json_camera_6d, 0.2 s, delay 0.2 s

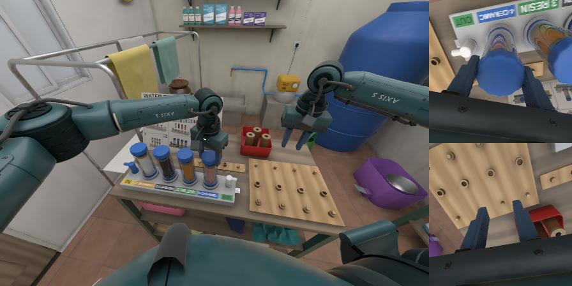R 251 5 467, -1 75 66, -96 -20 21, 34. L -17 54 502, 0 75 67, -84 -36 41, 57. Base. Head -13 42. Camera 561, 0 -74 -67
{"right": {"position": [0.251, 0.005, 0.467], "rotation": [-0.284, 0.634, -0.719, -0.959, -0.197, 0.205], "gripper": 0.034}, "left": {"position": [-0.017, 0.054, 0.502], "rotation": [-0.542, 0.560, -0.626, -0.840, -0.359, 0.406], "gripper": 0.057}, "base": [0.000, 0.000, 0.000], "head": [-0.224, 0.733]}

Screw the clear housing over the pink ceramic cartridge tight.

{"right": {"position": [0.252, 0.005, 0.467], "rotation": [-0.284, 0.634, -0.719, -0.959, -0.197, 0.205], "gripper": 0.034}, "left": {"position": [-0.016, 0.052, 0.503], "rotation": [0.195, 0.656, -0.729, -0.981, 0.133, -0.142], "gripper": 0.071}, "base": [0.000, 0.000, 0.000], "head": [-0.224, 0.733]}
